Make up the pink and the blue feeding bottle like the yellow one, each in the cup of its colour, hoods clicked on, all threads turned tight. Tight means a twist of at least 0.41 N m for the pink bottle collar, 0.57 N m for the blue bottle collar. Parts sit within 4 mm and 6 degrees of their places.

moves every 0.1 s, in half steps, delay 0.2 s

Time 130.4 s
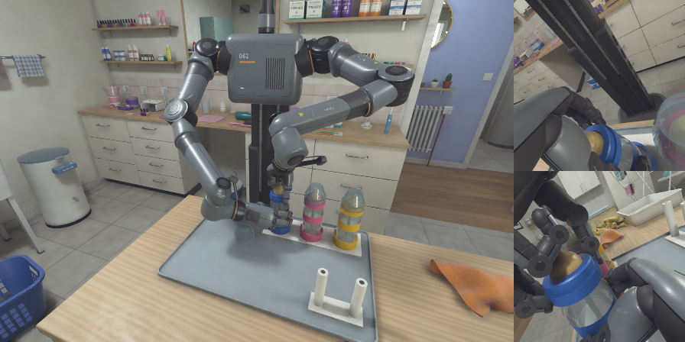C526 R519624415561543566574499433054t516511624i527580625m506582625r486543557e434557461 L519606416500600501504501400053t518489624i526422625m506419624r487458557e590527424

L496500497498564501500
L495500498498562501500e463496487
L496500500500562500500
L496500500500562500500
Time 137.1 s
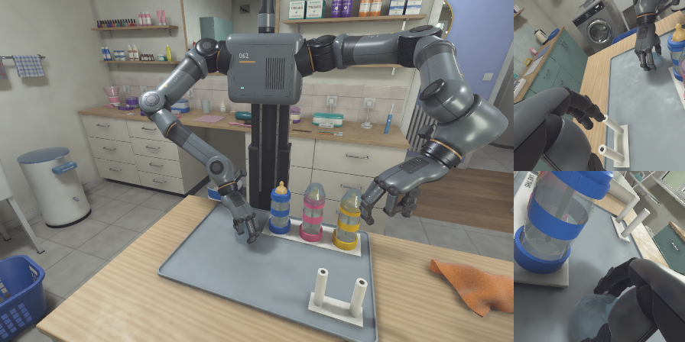C526 R490636405500600500561500421059t517509623i527585625m506585625r487540565e410550472 L569582356501600500599499514072t517498623i528409625m506409624r487460566e611503436

R500474500t500503500
R500442500e479462487
R500414500e471444482
R504398503
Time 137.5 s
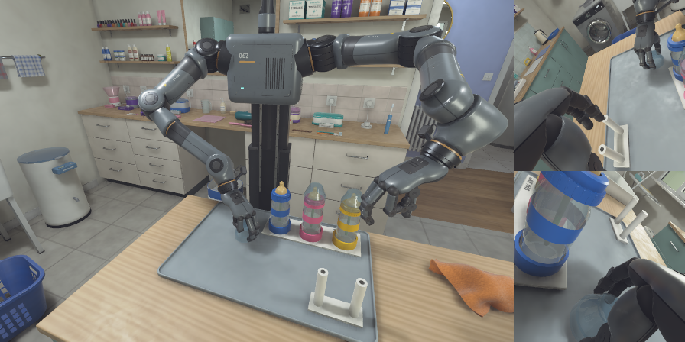C526 R490630405500600500561500421059t517510623i527585625m506585625r487540564e407546471 L569582356501600500599499514072t517498623i528409625m506409624r487460566e611503436

R515390506
R523392508
R535394513
R547402517e505456472
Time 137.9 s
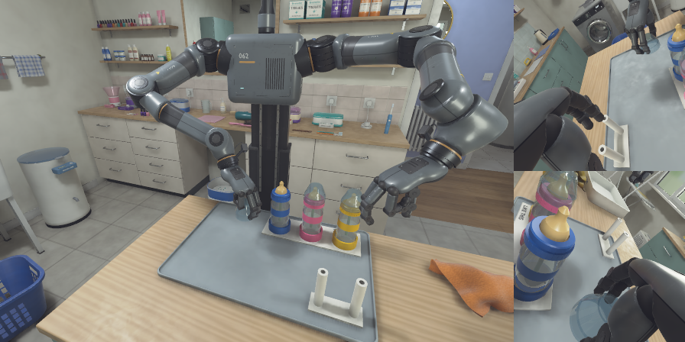C526 R492611406501600500561500421059t517510623i527585625m506585625r487540564e403537469 L569582356501600500599499514072t517498623i528409625m506409624r487460566e611503436

R560412521e519466464
R571422524e532476459
R581438530
R582458532
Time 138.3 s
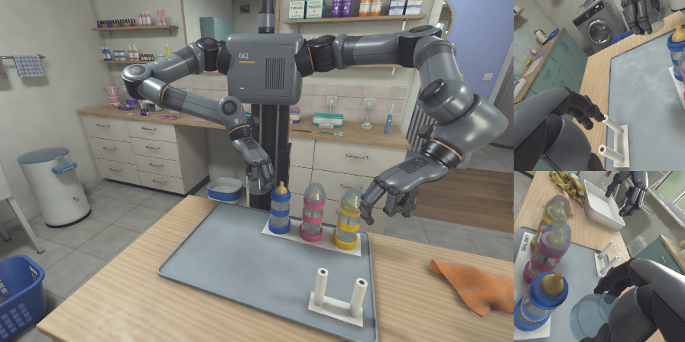C526 R503591410500600500561500421059t517510623i527585625m506585625r487540564e404528463 L569582356501600500599499514072t517498623i528409625m506409624r487460566e611503436

R567486524
R546506516
R520512507
hold
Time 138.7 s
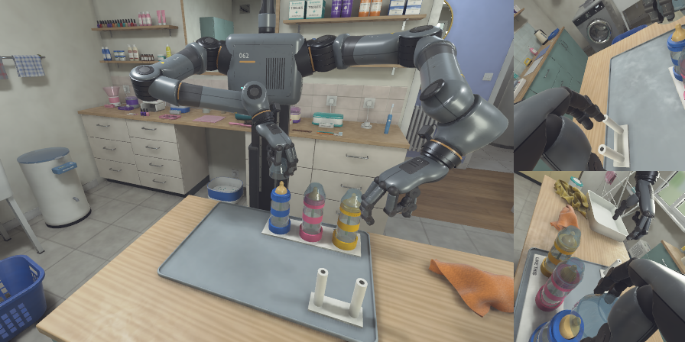C526 R520584415500600500561500421059t517510623i527585625m506585625r487540564e415529454 L569582356501600500599499514072t517498623i528409625m506409624r487460566e611503436

R498502501
hold
hold
R497510499
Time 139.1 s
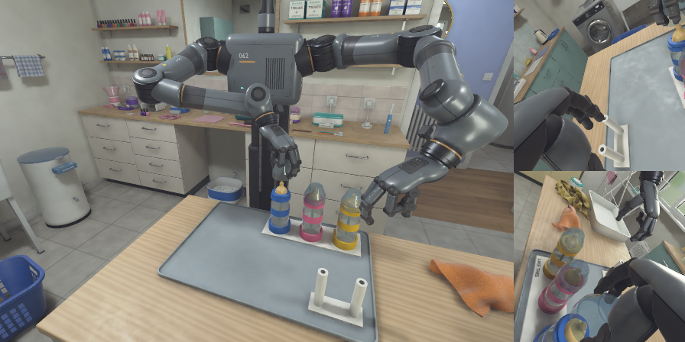C526 R520585416500600500561500421059t517510623i527585625m506585625r487540564e416530454 L569582356501600500599499514072t517498623i528409625m506409624r487460566e611503436

R495524498
R495536498
R498540501e505518504
R501538502e505514502
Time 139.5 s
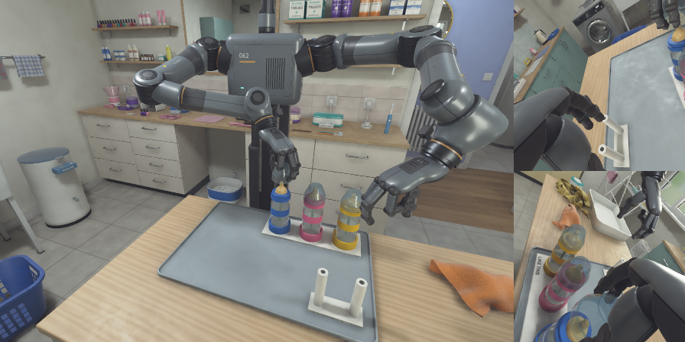C526 R519590416500600500561500421059t517510623i527585625m506585625r487540564e416533455 L569582356501600500599499514072t517498623i528409625m506409624r487460566e611503436

R500538500
R500532500
R500528500
R500520500
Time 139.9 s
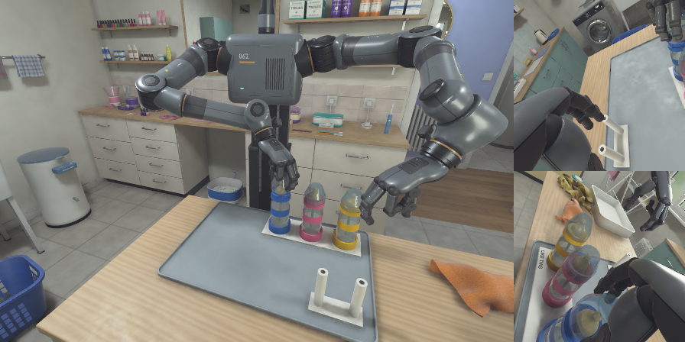C526 R520597416500600500561500421059t517510623i527585625m506585625r487540564e416535455 L569582356501600500599499514072t517498623i528409625m506409624r487460566e611503436

R498514501
R500506500
hold
hold
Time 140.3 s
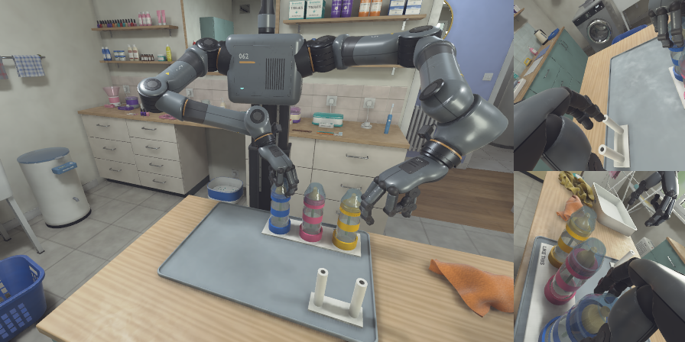C526 R519601415500600500561500421059t517510623i527585625m506586625r487540564e417538456 L569582356501600500599499514072t517498623i528409625m506409624r487460566e611503436

hold
R500502500t500512500i500494500m500494500
R500504500t501526496i499486499m500487498r500501498
R500508500t502540490i498479497m500480496r500500497
R500512500t503542489i498479497m500479495r500500497
R498516501t504542488i498477497m500478495r500500497
R498520501t505542488
R497526499r500501497
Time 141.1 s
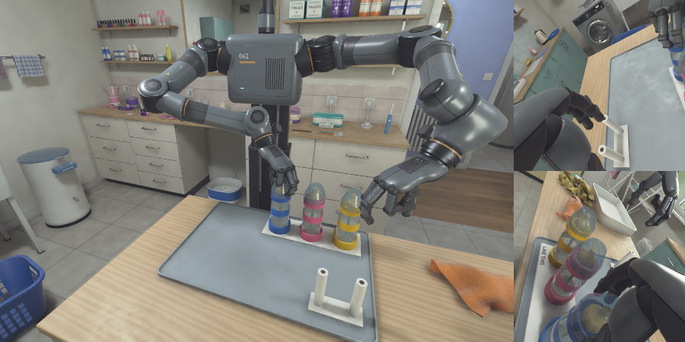C526 R520601416501600500561499421055t515512623i527583625m506584624r487540561e417538457 L569582356501600500599499514072t517498623i528409625m506409624r487460566e611503436

R497530499i498478496
R497532499
R497532499r500501499
R497532499
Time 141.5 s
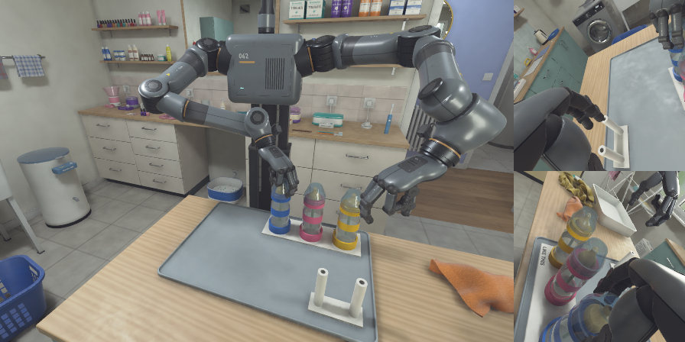C526 R520602416501600499561499421055t515512623i527582625m506584624r487541558e418539457 L568582357501600500599499514072t517498623i528409625m506409624r487460566e611503436

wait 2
Rt504533493i499484498m500484497
R496530500t501512499i500495500m500494499
R496528500t500499500i500501500m500501500
R496524500t500499500
R497500499503494501500t500499500i500502500m500502501
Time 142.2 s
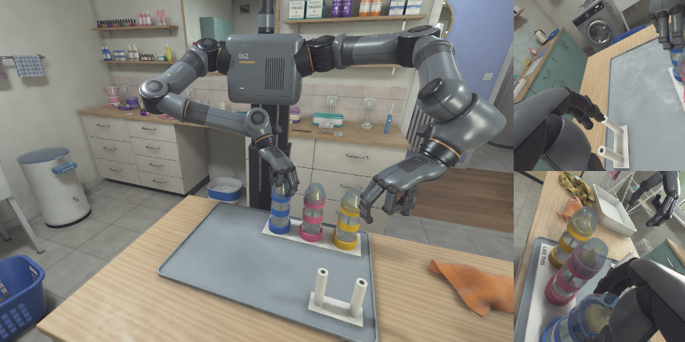C526 R520602416501600499561499421056t514510623i527582624m506584624r486542557e418540457 L568582356501600500599499514072t517498623i528409625m506409624r487460566e611503436

R497464499500486500500t501499500i500502500m500502500
R498434501500480500500t501495500i501505500m500505500r500499502e485438481
R499418503500476500500t502490500i501509500m500509500r500499505
R500418500500476500500t502493500i501506500m500506500r500498506
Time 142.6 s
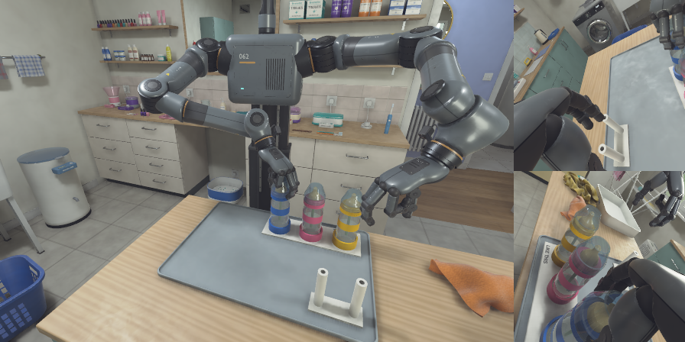C526 R520599416500600500566500425061t514508623i527585624m506587624r486542557e416534455 L569583356501600500599499514072t517498623i528409625m506409624r487460566e611503436

R499426498500478500500t502497500i500502500m500502500r500499506
R499428498500480500500t501501500m500498500r500499505
R500430500500480500500
R500442500500484500500r500500502
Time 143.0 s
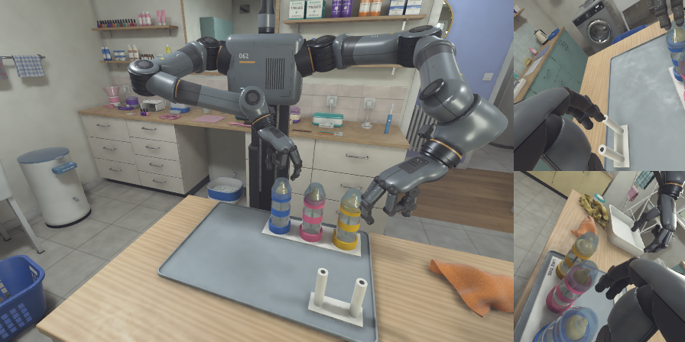C526 R520582416500600500578500438075t516501623i528591624m506593624r487540564e413520453 L569582356501600500599499514072t517498623i528409625m506409624r487460566e611503436

R498458501500488500500r500500501
R501478502
hold
hold
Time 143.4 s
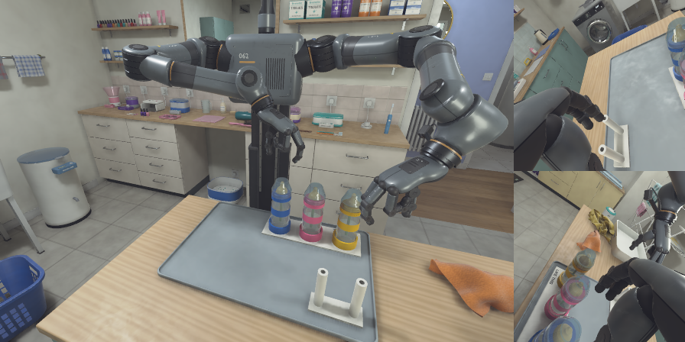C526 R519571416500600500585499447073t517502623i528591624m506591624r487540566e412512452 L569582356501600500599499514072t517498623i528409625m506409624r487460566e611503436

hold
hold
R498500501
hold
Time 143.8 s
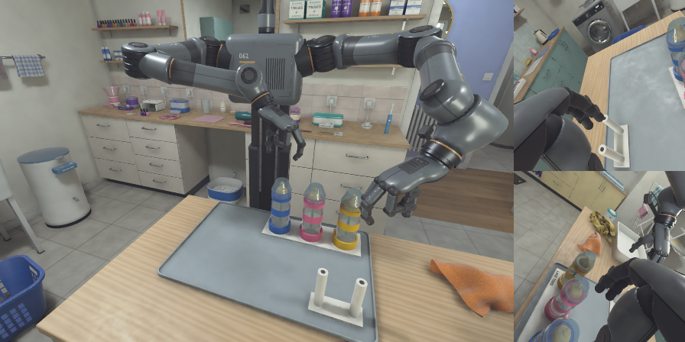C526 R520571416500600500585500447073t517502623i528591624m506591624r487540566e412512452 L569582356501600500599499514072t517498623i528409625m506409624r487460566e611503436

hold
hold
hold
hold
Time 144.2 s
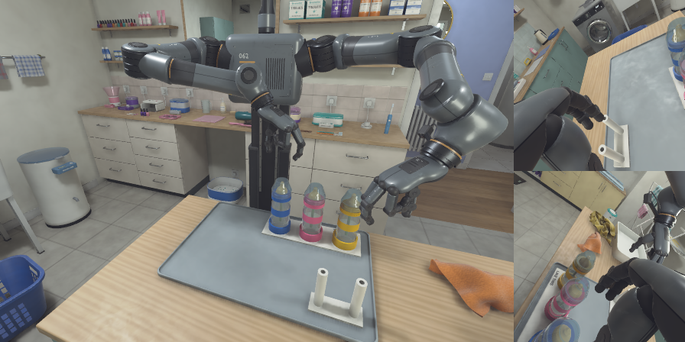C526 R519571416500600500585500447073t517502623i528591624m506591624r487540566e412512452 L569582356501600500599499514072t517498623i528409625m506409624r487460566e611503436

hold
hold
hold
hold
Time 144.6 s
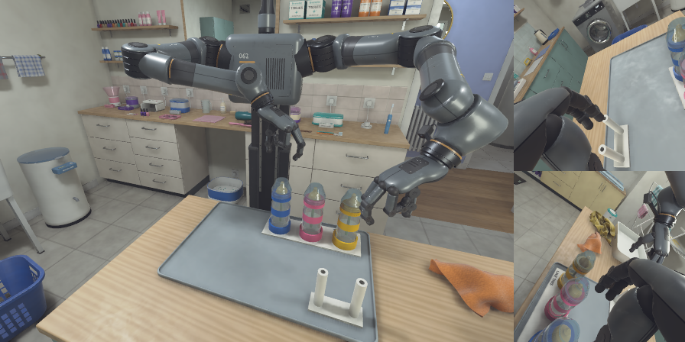C526 R519571416500600500585500447073t517502623i528591624m506591624r487540566e412512452 L569582356501600500599499514072t517498623i528409625m506409624r487460566e611503436

done
